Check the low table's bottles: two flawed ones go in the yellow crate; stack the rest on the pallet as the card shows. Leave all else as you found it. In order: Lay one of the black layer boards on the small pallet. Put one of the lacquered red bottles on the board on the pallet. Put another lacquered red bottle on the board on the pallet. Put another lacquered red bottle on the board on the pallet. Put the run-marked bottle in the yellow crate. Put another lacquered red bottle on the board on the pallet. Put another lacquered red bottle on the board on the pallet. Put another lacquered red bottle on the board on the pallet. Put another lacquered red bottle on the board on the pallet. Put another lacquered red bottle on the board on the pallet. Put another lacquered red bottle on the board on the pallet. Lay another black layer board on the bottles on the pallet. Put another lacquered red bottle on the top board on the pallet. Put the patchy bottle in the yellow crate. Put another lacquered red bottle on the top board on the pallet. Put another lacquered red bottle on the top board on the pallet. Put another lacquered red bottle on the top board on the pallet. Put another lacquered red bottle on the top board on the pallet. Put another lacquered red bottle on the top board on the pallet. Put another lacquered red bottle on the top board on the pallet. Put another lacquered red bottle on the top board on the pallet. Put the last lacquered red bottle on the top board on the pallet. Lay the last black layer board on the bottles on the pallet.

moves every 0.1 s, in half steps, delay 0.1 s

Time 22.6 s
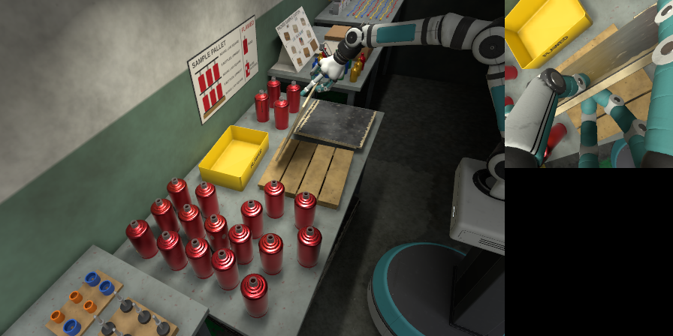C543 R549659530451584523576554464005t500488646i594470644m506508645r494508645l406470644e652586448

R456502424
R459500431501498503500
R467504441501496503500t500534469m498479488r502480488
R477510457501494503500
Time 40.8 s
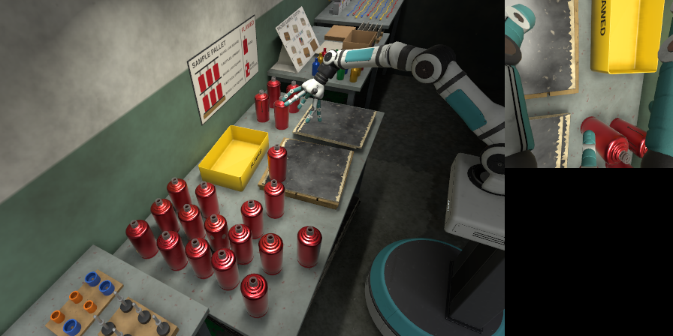C543 R536693552442579479466500594155t500414646i608465634m550569647r450569647l392465634e633617492

B539454499
B541451499
B542451500
B540452500
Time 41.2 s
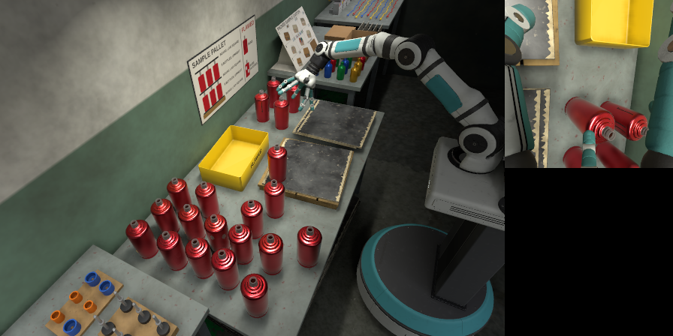C543 R531693579442579479466500594155t500414646i608465634m550569647r450569647l392465634e627616518

B537455499
B533460500
B528467500
B521475500
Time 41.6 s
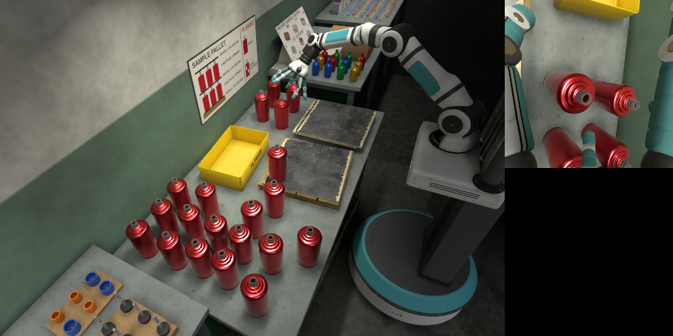C543 R526693603442579479466500594155t500414646i608465634m550569647r450569647l392465634e623616541

B513485500
B506494500
hold
hold
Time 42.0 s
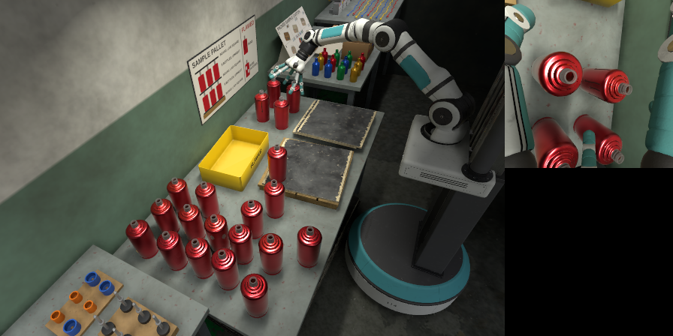C543 R525693610442579479466500594155t500414646i608465634m550569647r450569647l392465634e622616546

hold
hold
R500528500t500504500i505498495m498498500r501498500l495498495
R497560501t500507500m496495500r504495500
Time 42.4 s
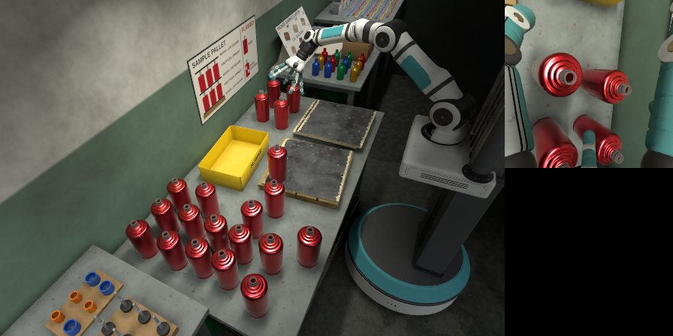C543 R524694610442579479466500594155t500414646i608465634m550569647r450569647l392465634e621617546

R496588502t500510500m495493500r505492500
R496598502t500510500i504499496m494492500r506491500l496499496
R499596502t500508500m494491500r506491500
R500584500t500506500m494491500r506492500
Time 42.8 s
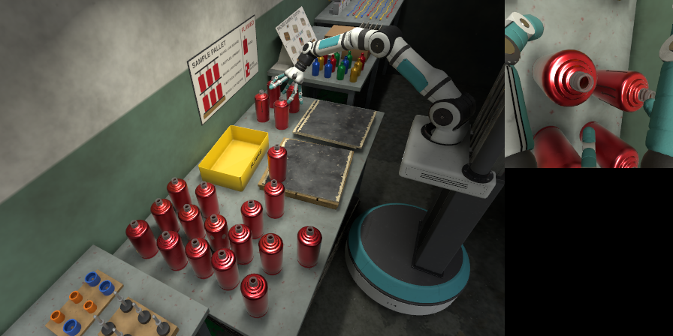C543 R523713610442579478465500594133t500426647i609464633m544561647r456560647l391464633e618627550

R503566499t500505500m494491500r506492500
R503548499t500505500m494491500r506491500
R501524498t500506500m494491500r507491500
R501508498t500508500m493491500r507491500
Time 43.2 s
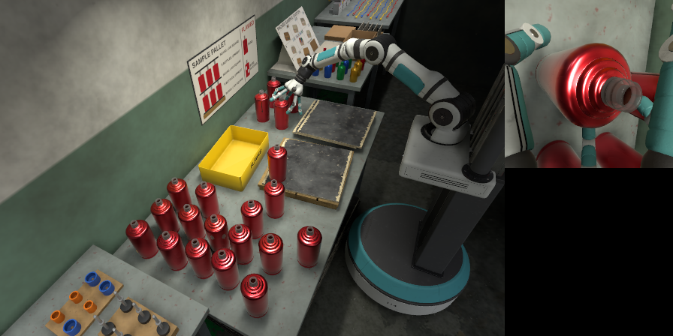C543 R523727611442579479466500594109t500434647i609465633m536549647r464549647l391465633e616632552

Rt500508500m493491500r507491500
R503498499t500508500m493491500r507491500
R503500499t500508500m493491500r507491500
Rt500508500m493490500r507490500
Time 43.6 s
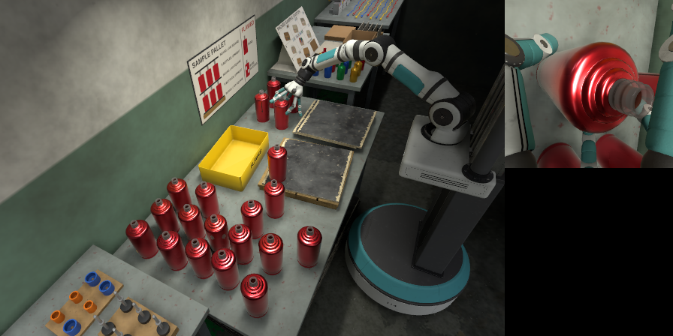C543 R523727611442579479466500594089t500442647i609465633m529540647r471540647l391465633e616633552

R501500498t500510500m500500499r503495499
R501500498500498500500t500510500r503495499
Rt500506499m495493498r504495498
Rt500516495i501500499m486479493r511484494l499500499
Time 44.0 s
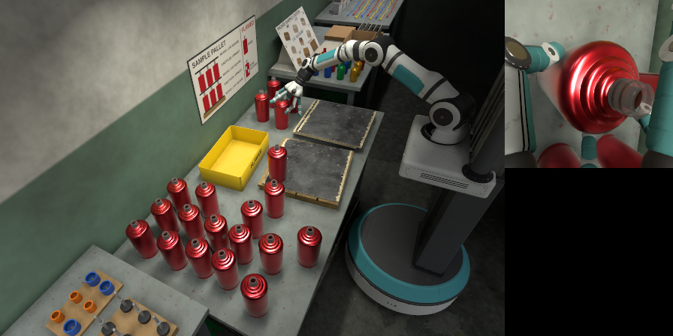C543 R523728611442579478465500594079t500451647i609465633m529540647r475535647l391465633e616633552

Rt500528489i498501501m479470487r517475488l502501501
Rt500533487i496501504m479471486r519474487l504501504
R502494497i496501504m480473487r518476488l505501504
R501472498i497501502l503501503
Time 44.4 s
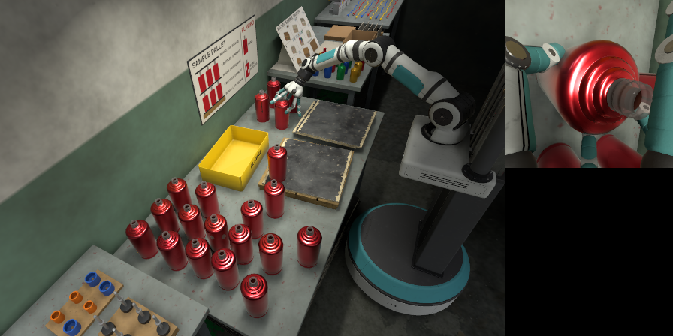C543 R523728611443579478465500594074t500450646i604466637m526536646r477533646l396466637e616633552

R503446499i497501502l503501502
R508418495i497501502l503501502
R515410484500496500500l504501503
R512420455500492500500
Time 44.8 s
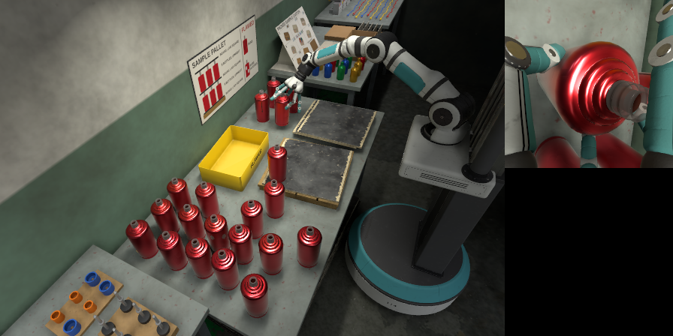C543 R524716610443579478465500594074t500450646i598468641m525537646r476533646l400467639e619624549

R506442428500492500500
R498458406500490500500r519476488l499500500
R497464396500490500500
R498470392497490501500
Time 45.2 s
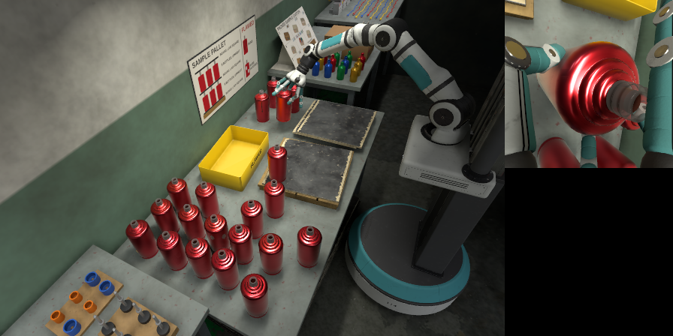C543 R525704591444579475458499591074t500450646i597468642m525537646r476533646l402468641e621609539

R499474390497490501500
R499482390500488500500
R499488390500488500500m482472488r520477488
R499498390498490499500
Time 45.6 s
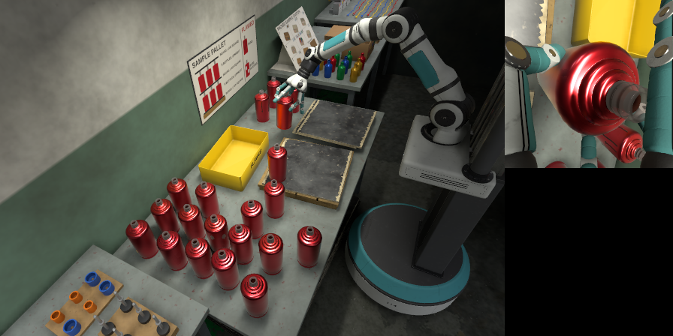C543 R524701569446579471452499588074t500450646i597468642m525537646r476533646l402468641e623599527

R499504390498490499500
R500512391498490499500
R499516393499490502500
R500520396499490502500
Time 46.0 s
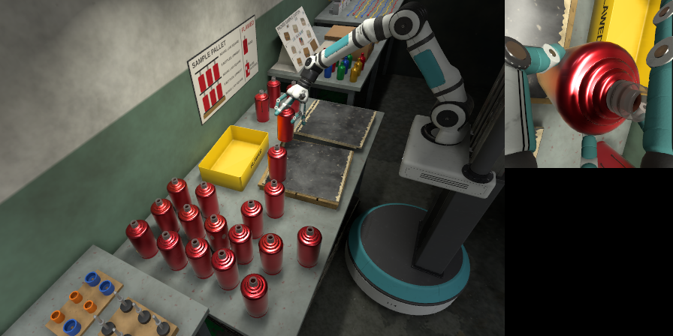C543 R523704543449579466445500583074t500450646i597468642m526536646r477533646l402468641e623594517

R499522400500490500500
R497528422
R496534447498496499500
R498536473
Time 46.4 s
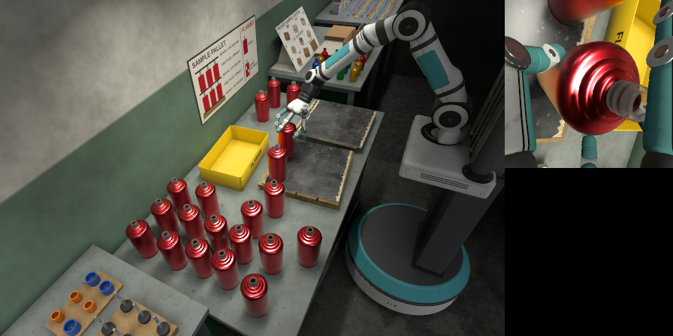C543 R522710526450579464441499581074t500450646i597468642m526536647r477533646l402468641e620593512

R499528490
R503514499499500502500
hold
R504496500
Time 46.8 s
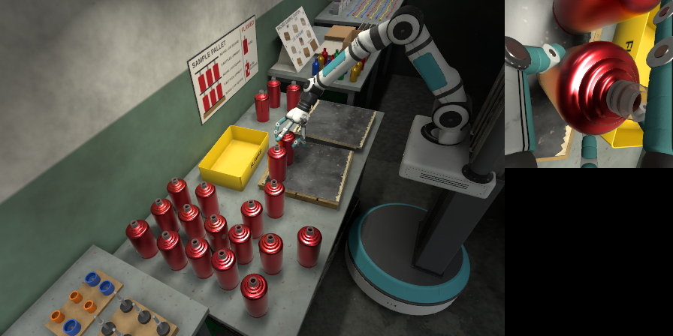C543 R522716524451579463441500580074t500450646i597468642m526536647r477533646l402468641e618595513

hold
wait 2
R503496502
R502496504
hold
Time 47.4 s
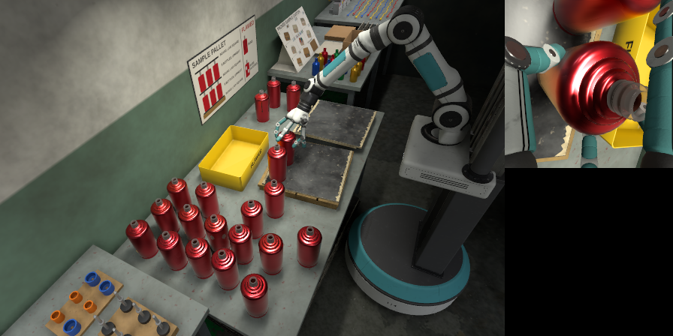C543 R522716524451579463441500580074t500450646i597468642m526536647r477533646l402468641e618595513

R503496502
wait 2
Rt500517495i501500499m490485495r510488495l499500500
R503494499t500499500i501500500m500499500r500499500
R503492499m500501500r500501500
R502488501i502499499m500501500r500501500
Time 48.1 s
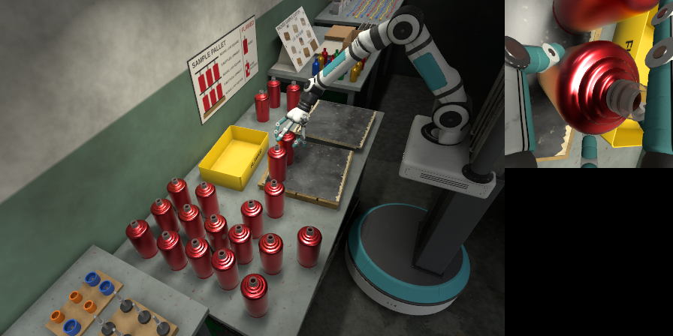C543 R522715524451579463441500580077t500448646i596469642m527537647r476534647l402468641e618595513

R503470502t500501500m501501500r500501500l501500501
R505452503t500500499i501500499r499501500l500500501
R509434508500502500500t500496500i501500499m503503500r497504500l499499499
R514424516t500492500i509497493m506507499r493509500l492497494
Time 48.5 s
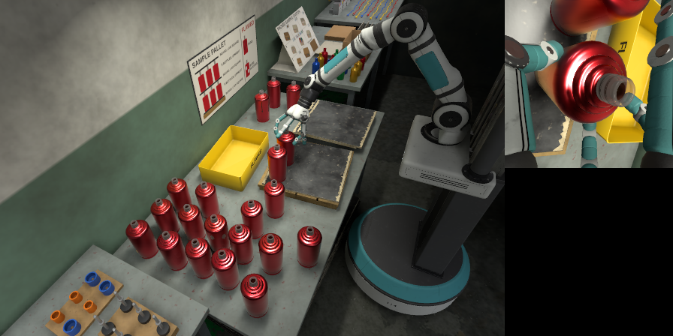C543 R522706524450579464441500581081t500446646i595469643m528539647r475536647l402468641e623591511

R518420531500504500500t500489501i509497494m507509500r490513500l491497493
R524426548500506500500t500489501i515495489m507510500r490513500l492498494
R525450573500508500500t500489500i510497492m507510500r491512500l491497492
R521476589500510500500t500490500i506498495m507510500r492510500
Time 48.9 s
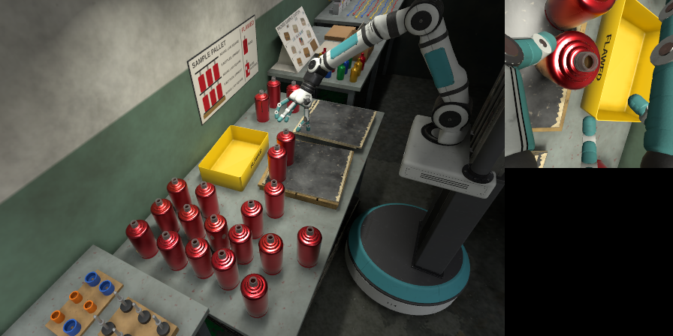C543 R527691535449579466445500583110t500433647i606466636m536550647r464550647l395466637e631587510

R517494601500512500500t500489500i504499497m507510500r492510500l492498493
R517500603500512500500t500488500i504499496m507509500r492510500
R519502604500512500500t500488500m507509500r493510500l495498495
R519502604500512500500t500490500i505498495m507509500r493509500
